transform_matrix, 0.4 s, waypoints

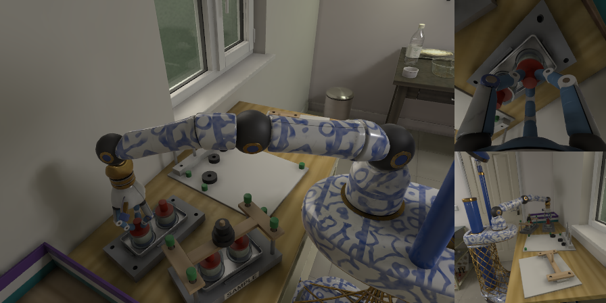R 625 322 109, -1 0 -100, 99 16 -1, 19, tips 0 -18 146, 15 8 146, -15 9 146. Base. Camera 103 690 744, 41 -71 -58, -88 -47 -5
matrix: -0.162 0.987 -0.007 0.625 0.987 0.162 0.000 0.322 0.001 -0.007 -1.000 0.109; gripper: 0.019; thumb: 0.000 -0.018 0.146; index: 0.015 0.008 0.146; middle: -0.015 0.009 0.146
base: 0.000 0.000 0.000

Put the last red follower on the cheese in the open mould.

matrix: -0.162 0.987 -0.007 0.624 0.987 0.162 0.000 0.322 0.001 -0.007 -1.000 0.109; gripper: 0.023; thumb: 0.000 -0.021 0.146; index: 0.017 0.010 0.147; middle: -0.017 0.010 0.147
base: 0.001 0.000 -0.001
